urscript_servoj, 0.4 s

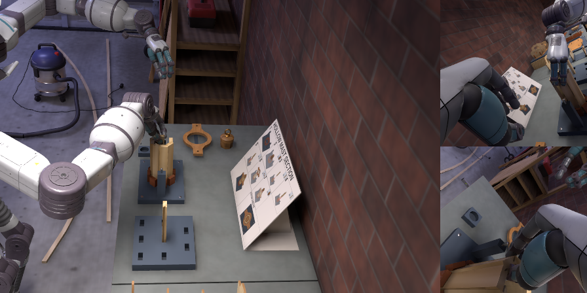R joints 96 30 -85 108 71 -50 -22, 650 130 194, 40 5 -92, -9 100 1, 8, tips 21 42 153, 30 70 155, 6 72 154. L joints 100 88 -87 104 149 -43 -70, 629 416 303, 28 -41 -87, -49 72 -50, 26, tips 21 -35 153, 30 -81 154, 5 -81 155. Torso joints 521. Base. Camera 821 -1391 1273, 3 81 -59, 100 2 8
servoj([1.6691, 0.5194, -1.4800, 1.8908, 1.2456, -0.8701, -0.3834]) # right
rq_move(238) # right
set_thumb([0.021, 0.042, 0.153]) # right
set_index([0.030, 0.070, 0.155]) # right
set_middle([0.006, 0.072, 0.154]) # right
servoj([1.7479, 1.5320, -1.5207, 1.8074, 2.5942, -0.7544, -1.2133]) # left
rq_move(199) # left
set_thumb([0.021, -0.035, 0.153]) # left
set_index([0.030, -0.081, 0.154]) # left
set_middle([0.005, -0.081, 0.155]) # left
set_torso([0.521])
set_base([0.000, 0.000, 0.0000])

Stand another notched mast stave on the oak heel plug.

servoj([1.6682, 0.5190, -1.4807, 1.8901, 1.2445, -0.8698, -0.3836]) # right
rq_move(231) # right
set_thumb([0.021, 0.041, 0.153]) # right
set_index([0.030, 0.072, 0.155]) # right
set_middle([0.006, 0.074, 0.154]) # right
set_index([0.030, -0.082, 0.154]) # left
